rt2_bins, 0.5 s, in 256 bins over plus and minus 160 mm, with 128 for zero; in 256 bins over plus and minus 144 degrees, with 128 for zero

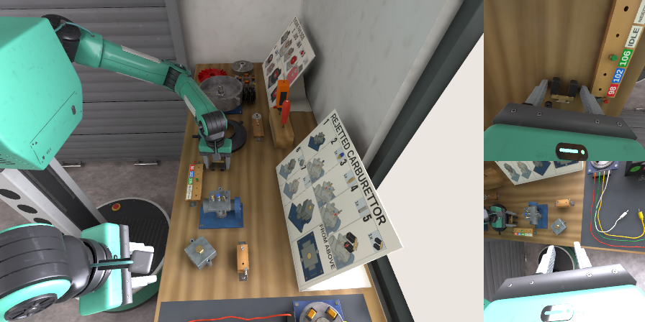R 515 -379 303, 24 35 -90, 29 -92 -28, 39. L 561 99 20, -1 0 -100, -100 -1 1, 67. Base. Camera 694 -529 764, -4 66 -75, 100 6 0

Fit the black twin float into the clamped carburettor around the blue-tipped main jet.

0 128 128 128 128 128 128 165 128 128 127 128 128 128 107 128 128 128
